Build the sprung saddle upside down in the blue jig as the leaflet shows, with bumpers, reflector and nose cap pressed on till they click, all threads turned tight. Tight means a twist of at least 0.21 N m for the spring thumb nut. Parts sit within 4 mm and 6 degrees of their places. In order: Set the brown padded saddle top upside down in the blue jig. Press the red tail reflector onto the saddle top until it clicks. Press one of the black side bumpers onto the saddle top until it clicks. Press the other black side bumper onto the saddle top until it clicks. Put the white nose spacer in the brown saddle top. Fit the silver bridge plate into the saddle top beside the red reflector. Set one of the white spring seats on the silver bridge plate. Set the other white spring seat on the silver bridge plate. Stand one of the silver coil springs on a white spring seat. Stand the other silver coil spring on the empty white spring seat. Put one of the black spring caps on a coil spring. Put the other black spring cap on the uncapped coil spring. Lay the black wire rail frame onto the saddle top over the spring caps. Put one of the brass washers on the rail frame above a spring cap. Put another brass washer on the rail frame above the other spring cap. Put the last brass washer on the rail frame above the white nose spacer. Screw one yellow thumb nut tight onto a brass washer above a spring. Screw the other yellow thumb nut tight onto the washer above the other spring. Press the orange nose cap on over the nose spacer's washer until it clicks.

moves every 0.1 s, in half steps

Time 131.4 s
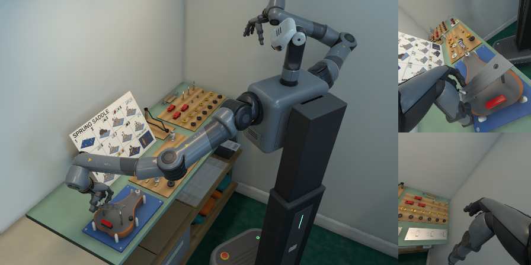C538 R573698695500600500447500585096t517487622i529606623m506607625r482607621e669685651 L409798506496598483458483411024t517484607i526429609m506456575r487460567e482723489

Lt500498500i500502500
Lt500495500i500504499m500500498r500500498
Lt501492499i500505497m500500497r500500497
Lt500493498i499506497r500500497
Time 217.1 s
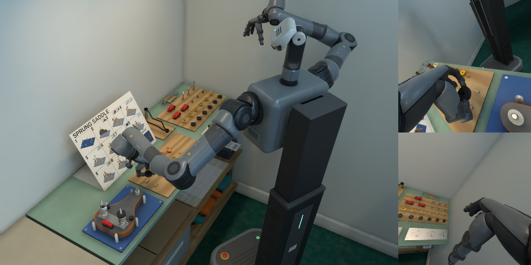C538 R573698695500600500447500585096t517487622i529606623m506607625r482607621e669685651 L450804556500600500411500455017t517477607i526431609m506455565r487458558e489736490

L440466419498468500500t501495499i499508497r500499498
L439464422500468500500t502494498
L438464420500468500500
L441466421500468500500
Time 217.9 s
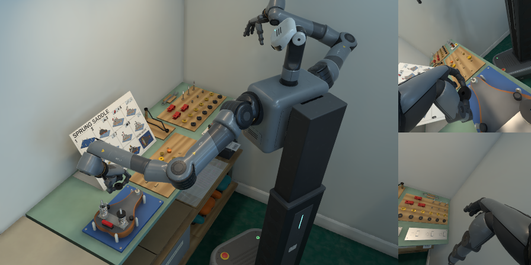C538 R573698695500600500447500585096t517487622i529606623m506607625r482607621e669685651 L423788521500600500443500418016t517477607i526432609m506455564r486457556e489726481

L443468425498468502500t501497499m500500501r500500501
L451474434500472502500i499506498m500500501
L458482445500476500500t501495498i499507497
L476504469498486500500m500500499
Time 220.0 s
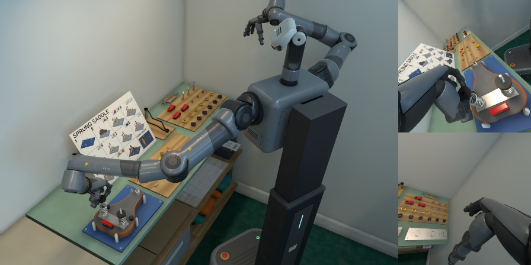C538 R574698695500600500447500585096t517487622i529606623m506607625r482607621e669685651 L411788504501600500464501407017t517477608i526431609m506455565r487458558e484724487

hold
L500514500
L500530500
L500534500
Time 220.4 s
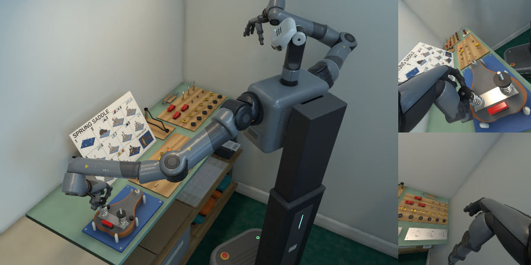C538 R574698695500600500447500585096t517487622i529606623m506607625r482607621e669685651 L411792504501600500464501407017t517477608i526431609m506455565r487458558e483725488

L500532500
L500526502
L500518500t501499499i500503499
L500508500t500499500i500501500
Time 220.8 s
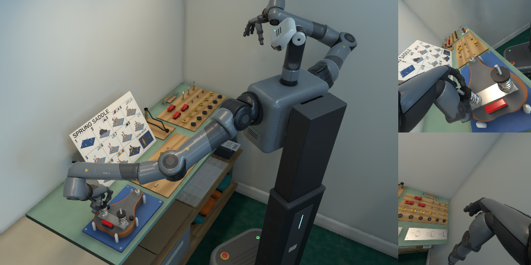C538 R573698695500600500447500585096t517487622i529606623m506607625r482607621e669685651 L411797505501600500464501407017t517477607i526431609m506455565r487458558e482727491

Lt500501500i500499500
Lt500502500i500499500
Lt500502500i500498500
Lt500503500i500498500
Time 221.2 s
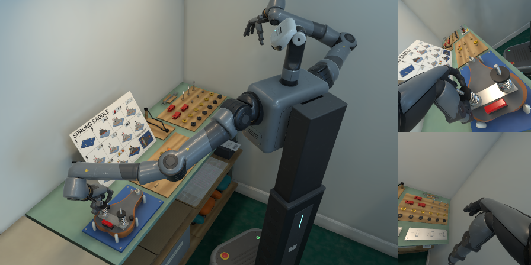C538 R573698695500600500447500585096t517487622i529606623m506607625r482607621e669685651 L411797505501600500464501407020t517479608i526429609m506455565r487458558e482727491

Lt500505500i500495500m500500502r500500501
Lt500504500m500501505r500501504
Lm500501507r500501505
Lm500501506r500501505
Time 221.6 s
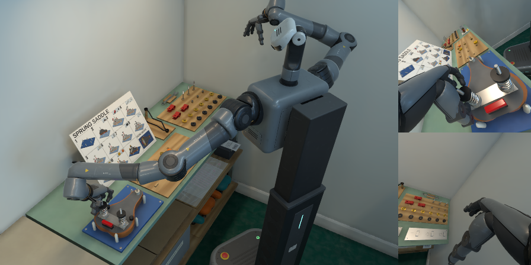C538 R573698695500600500447500585096t517487622i529606623m506607625r482607621e669685651 L411797505501600500464501407026t517483608i527424609m506456571r487459562e482727491

Lm500500505r500501505
hold
hold
L500482500
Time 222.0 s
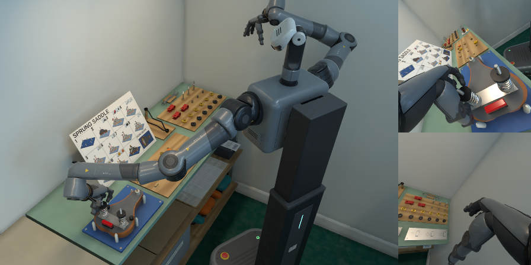C538 R573698695500600500447500585096t517487622i529606623m506607625r482607621e669685651 L411797505501600500464501407026t517483608i527424609m506456574r487460566e482727491

L500466500
L500462500
L502468500
L500480500
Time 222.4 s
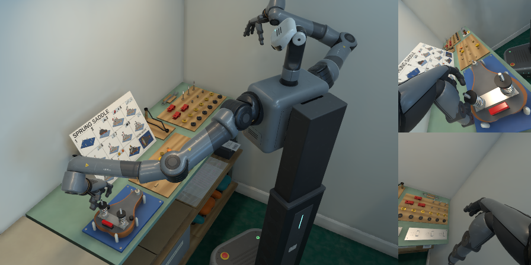C538 R574698695500600500447500585096t517487622i529606623m506607625r482607621e669685651 L411789505501600500464500407026t517483608i527424609m506456575r487460566e483725487

hold
hold
hold
hold
Lt500500501i500499502m500500501
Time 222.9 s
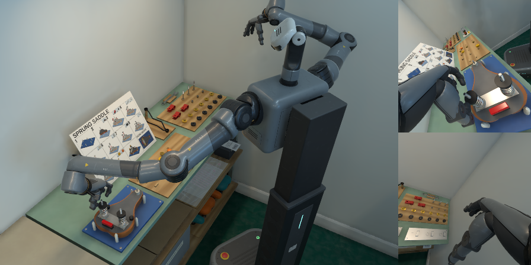C538 R573698695500600500447500585096t517487622i529606623m506607625r482607621e669685651 L411789505501600500464501407026t517483608i527424609m506456575r487460566e483725487

Lt500504507i500493509m500499511
Lt500514514i501482514m500487533
Lt500525514i502476512m500456547
Lt500524508i502481506m500442538
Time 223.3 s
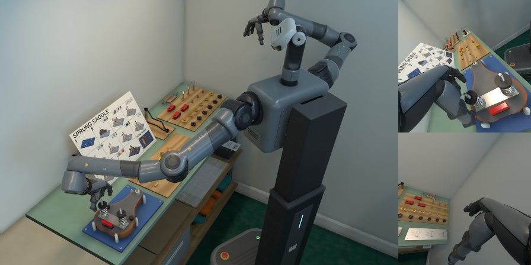C538 R573698695500600500447500585096t517487622i529606623m506607625r482607621e669685651 L411789505501600500464501407067t516501623i528402624m506433617r487460566e483725487

Lm500455518
Lt501507498i501495499m500475501
Lm500489499
hold
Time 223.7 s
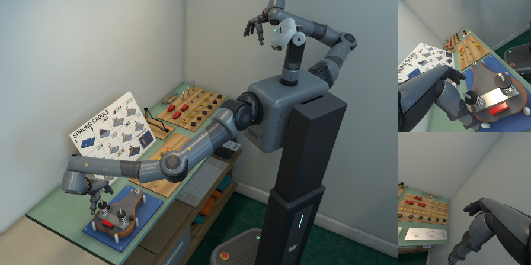C538 R573698695500600500447500585096t517487622i529606623m506607625r482607621e669685651 L411789505501600500464501407096t517512622i529394624m506395624r487460566e483725487

Lt500501500m500496500
hold
hold
hold
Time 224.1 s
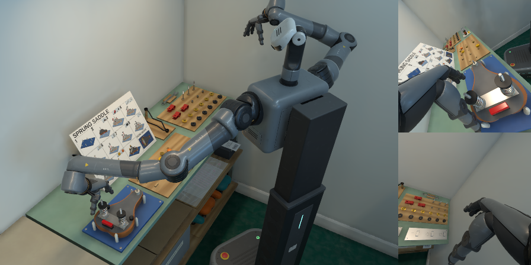C538 R573698695500600500447500585096t517487622i529606623m506607625r482607621e669685651 L411789505501600500464501407096t517513622i529394623m506393624r487460566e483725487

L505478503t500495501i499505501m500506500
L509460509t500489502i499511501m500512500e517486473
L527460522500502502500i499511501m500513500e534488457
L548470542503502504500t500488500i499512500m500512500e551498446
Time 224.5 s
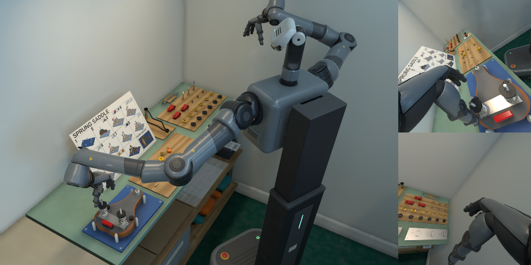C538 R573698695500600500447500585096t517487622i529606623m506607625r482607621e669685651 L415782508500600500463500407081t517503624i528405625m506405624r487460566e487723482

L561484562503502506500t500489500i499510500m500510500
L561496578503502506500t500497500i500501500m500502500
L551504590505502505500t499498500i500501500m500501500
L540506597505502505500t499498500i500501500m500501500
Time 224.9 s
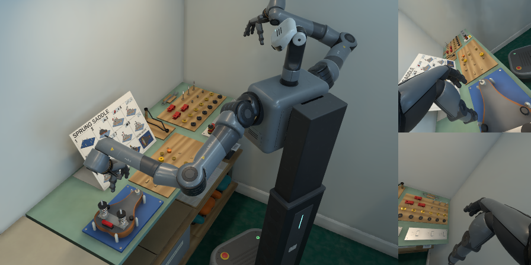C538 R574698695500600500447500585096t517487622i529606623m506607625r482607621e669685651 L427781526495600502462500407069t517496624i527410625m506410624r487460566e498726474

L532506601505502505500t500491500i500505500m500504500r500500499
L526504601505504505500t500499500i500501500m500502500r500500501
L524504602503504506500t500498500i500501500m500501500r500500501e488508514
L524504602503502508500t500501500m500501500r500500501e482504517
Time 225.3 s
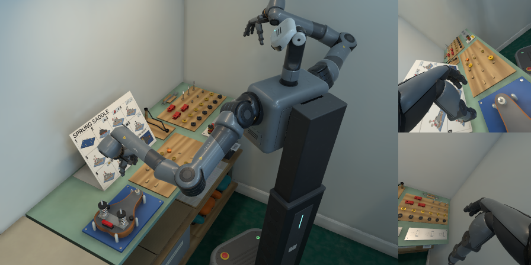C538 R573698695500600500447500585096t517487622i529606623m506607625r482607621e669685651 L433783549490599504460500408063t517492624i527413625m506413624r487460567e497729476

L524504604505502507500i500501500
L522502602505502505500
L522504602505502505500
L522504602503502508500
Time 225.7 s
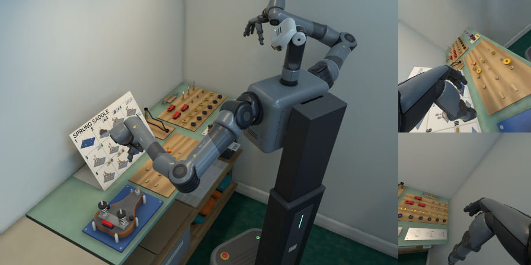C538 R573698695500600500447500585096t517487622i529606623m506607625r482607621e669685651 L438784571486599507459500409062t517492624i527414625m506414624r487460567e492732482

L522504604503504508500
L522502602505504507500
L522504602505502507500
L524504600503502506500
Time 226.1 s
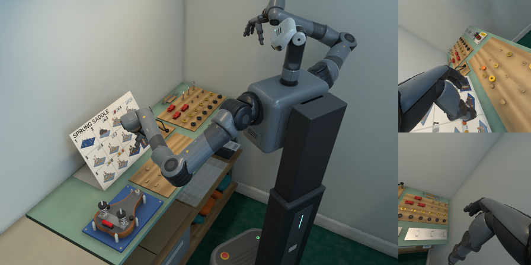C538 R573698695500600500447500585096t517487622i529606623m506607625r482607621e669685651 L442784594481598509457500410062t517492624i527414625m506414624r487460567e485735492

L522504602503502506500
L522504602505502507500
L522504602505502507500
L522504602505502507500
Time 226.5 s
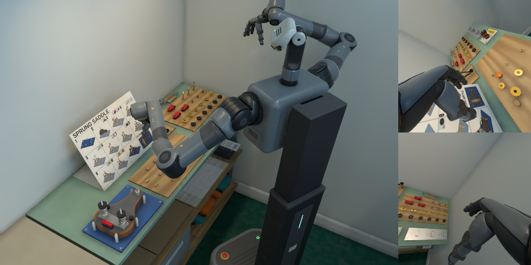C538 R573698695500600500447500585096t517487622i529606623m506607625r482607621e669685651 L447785616477597512455500411062t517492624i527414625m506414624r487460567e480739507

L520504604503502508500
L518504604503502508500
L514504605505502507500
L508506604505504507500
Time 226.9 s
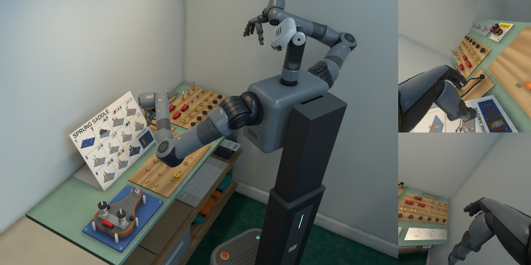C538 R573698695500600500447500585096t517487622i529606623m506607625r482607621e669685651 L451786639472595515453500412062t517492624i527414625m506414624r487460567e478743526

L498504603503504508500
L490506602503502508500
L483516599505502507500
L480530590505502505500
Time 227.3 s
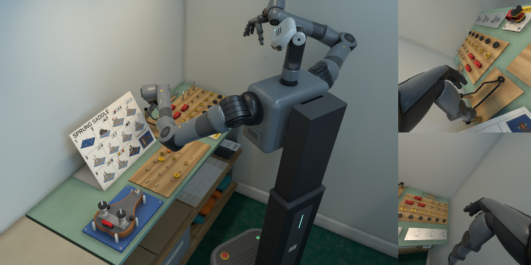C538 R573698695500600500447500585096t517487622i529606623m506607625r482607621e669685651 L448788662468593518451500413062t517492624i527414625m506414624r487460567e479742548

L482548563
L489560536501500504500
L494554515
L496540503
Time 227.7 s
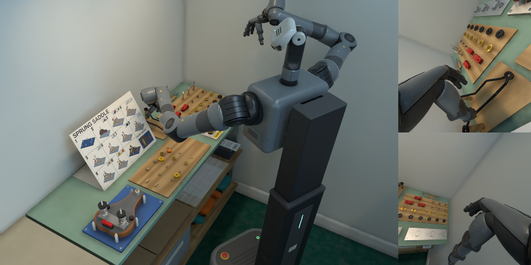C538 R573698695500600500447500585096t517487622i529606623m506607625r482607621e669685651 L446799669467593518451499413062t517492624i527414625m506414624r487460567e483741560

L500526498
L500514498
hold
hold
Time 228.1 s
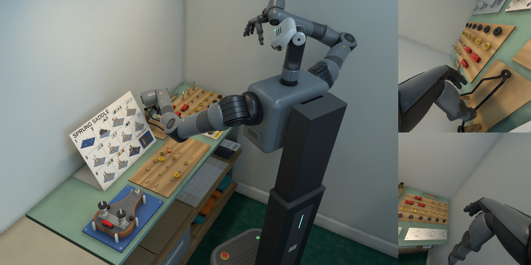C538 R573698695500600500447500585096t517487622i529606623m506607625r482607621e669685651 L446802669466592518451499413062t517492624i527414625m506414624r487460567e484742561

hold
L500516498
L500532498
L500538500500500498500
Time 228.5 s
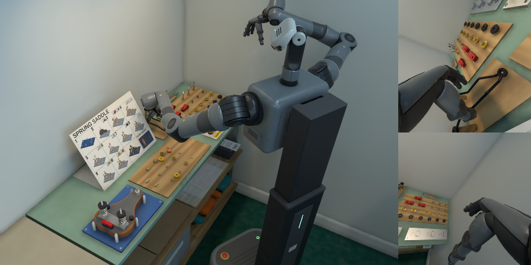C538 R573698695500600500447500585096t517487622i529606623m506607625r482607621e669685651 L446806669467593518451499413062t517492624i527414625m506414624r487460567e485742562

L500534502
L500534500
L500534500
L500532498
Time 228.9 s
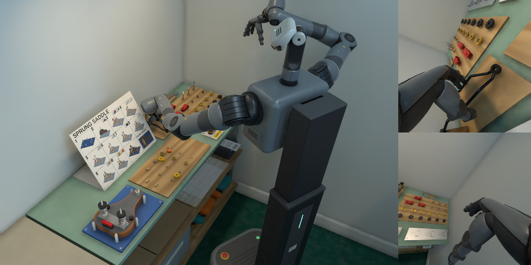C538 R573698695500600500447500585096t517487622i529606623m506607625r482607621e669685651 L446814669467593518451500413062t517492624i527414625m506414624r487460567e488742566

L500528500
L500516500
hold
hold
Lt500498500i500502500m500503500
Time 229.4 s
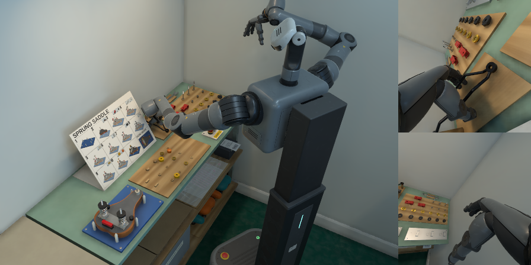C538 R573698695500600500447500585096t517487622i529606623m506607625r482607621e669685651 L446817669467593518451500413062t517492624i527414625m506414624r487460567e489742568

Lt500496500i500504500m500505500
Li500504500m500505500
Lt500496500i500505500m500505500
Lt500496500i500505500m500505500
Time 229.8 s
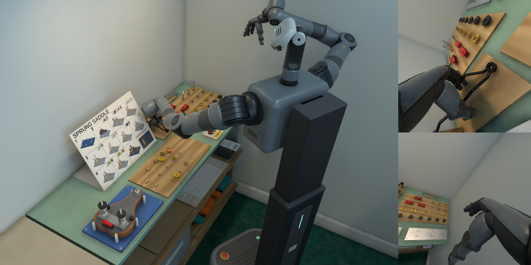C538 R573698695500600500447500585096t517487622i529606623m506607625r482607621e669685651 L446817669467593518451500413053t517489624i527418625m506419624r487460567e489742568

Lt500496500i500505500m500505500
Lt500496500i500505500m500505500
Lt500496500i500505500m500505500
Lt500496500i499505500m500505500
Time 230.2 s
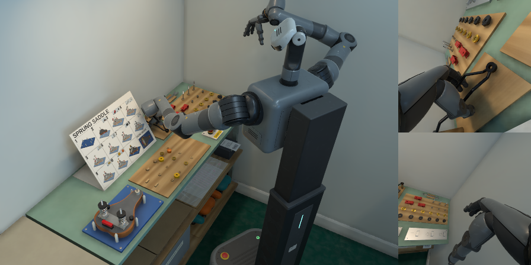C538 R573698695500600500447500585096t517487622i529606623m506607625r482607621e669685651 L446817669467593518451500413043t517484624i526424625m506425624r487460567e489742568

Lt500496500i499505500m500505500
Lt500496500i499506500m500505500
Lt500495500i499506500m500505500
Lt500495500i499506500m500505500
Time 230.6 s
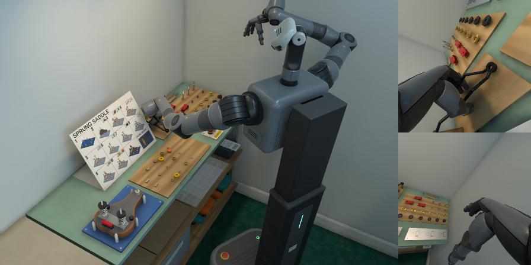C538 R573698695500600500447500585096t517487622i529606623m506607625r482607621e669685651 L446817669467593518451500413031t517479624i526431625m506431625r487460567e489742568

Lt500495500i499506500m500505500
Lt500500499i499506500m500505500
Lt500501500i500501500m500505500
Lm500505500
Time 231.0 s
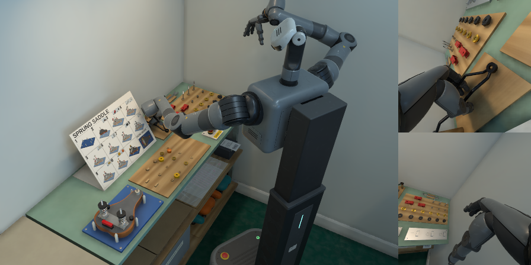C538 R573698695500600500447500585096t517487622i529606623m506607625r482607621e669685651 L446817669467593518451500413026t517479624i525435625m506437625r487460567e489742568

Lm500505500
Lm500505500
Lm500503500
Lt500493499i500504499m500501499r500500499
Lt500489498i500506498m500502498r500500497
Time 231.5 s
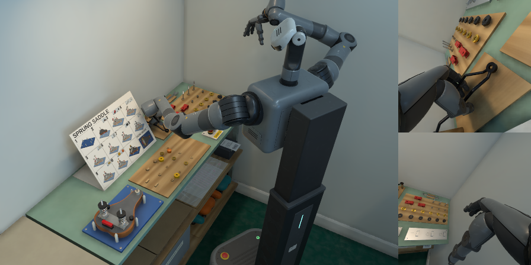C538 R573698695500600500447500585096t517487622i529606623m506607625r482607621e669685651 L446817669467593518451500413025t517480624i525435625m506442625r487460567e489742568

Lt501486497i499507498m500504497
Lr500500497
Lt501490498r500500497
Lm500504499r500500497
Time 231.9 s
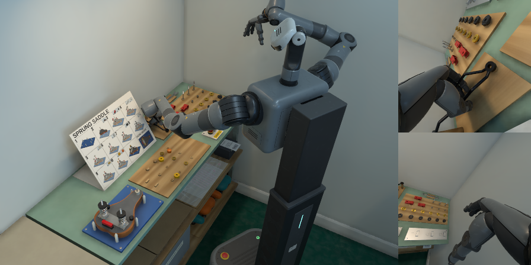C538 R573698695500600500447500585096t517487622i529606623m506607625r482607621e669685651 L446817669467593518451500413017t517474622i525438624m506443623r487460563e489742568

Lt500493499r500500497
L500498500
L500490500r500500497
L500482500
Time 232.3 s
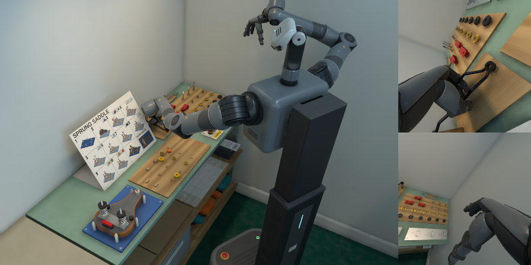C538 R573698695500600500447500585096t517487622i529606623m506607625r482607621e669685651 L446816669467593518451500413016t517474623i525438624m506444623r487460560e489742568

L500478498
L502478498m500502499r500499498
L509474493
L522474487
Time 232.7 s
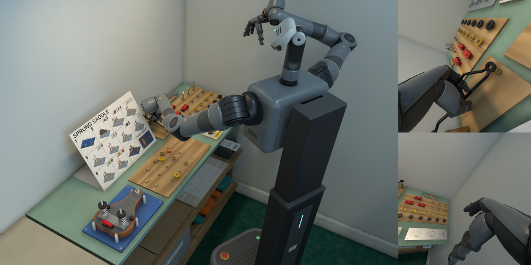C538 R573698695500600500447500585096t517487622i529606623m506607625r482607621e669685651 L447811669467593518451500413016t516474623i525438624m506444623r487459557e487743564

L543482476r500499499
L564492465
L578498453
L588500448
